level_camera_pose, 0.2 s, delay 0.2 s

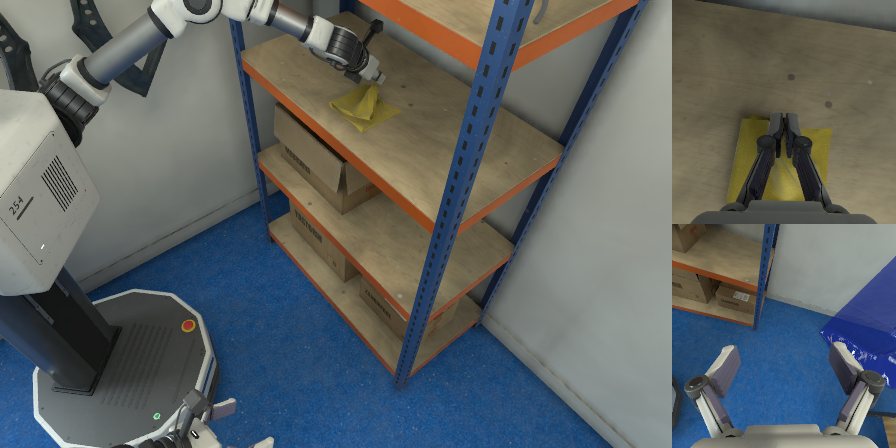R -133 831 242, 70 52 49, 69 -30 -66, 96. L 117 738 1099, 48 72 51, 73 1 -69, 4. Camera 1763, 1 78 63, 100 -1 0
R467708311570552549569470434096 L529685525548572551573501431004

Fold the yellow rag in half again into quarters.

R467707311570552549569470434096 L525682529551572547567500426005
